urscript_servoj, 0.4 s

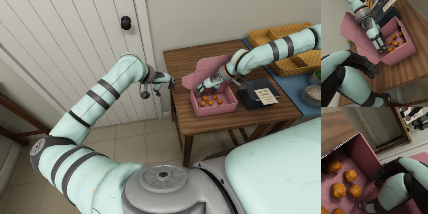R joints 75 55 -87 110 69 -37 13, 461 -74 60, 22 -4 -97, 23 97 1, 39, tips 13 14 104, 18 65 106, 3 65 105. L joints 52 58 -42 113 104 -73 -3, 458 125 154, 9 -3 -100, -22 97 -5, 40, tips 12 -13 104, 18 -65 105, 4 -66 105. Torso joints 256. Base. Camera 50 226 614, 59 -11 -80, -30 -95 -9
servoj([1.3051, 0.9630, -1.5268, 1.9247, 1.2013, -0.6378, 0.2188]) # right
rq_move(133) # right
set_thumb([0.013, 0.014, 0.104]) # right
set_index([0.018, 0.065, 0.106]) # right
set_middle([0.003, 0.065, 0.105]) # right
servoj([0.9055, 1.0037, -0.7304, 1.9655, 1.8197, -1.2668, -0.0529]) # left
rq_move(130) # left
set_thumb([0.012, -0.013, 0.104]) # left
set_index([0.018, -0.065, 0.105]) # left
set_middle([0.004, -0.066, 0.105]) # left
set_torso([0.256])
set_base([0.000, 0.000, 0.0000])

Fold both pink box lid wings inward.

servoj([1.3778, 1.1856, -1.6063, 2.0439, 1.6498, -0.4510, -0.4191]) # right
rq_move(130) # right
set_thumb([0.013, 0.013, 0.104]) # right
set_index([0.018, 0.066, 0.106]) # right
servoj([0.9553, 0.8819, -0.7193, 1.7723, 2.0739, -1.3671, -0.4384]) # left
set_index([0.018, -0.066, 0.105]) # left
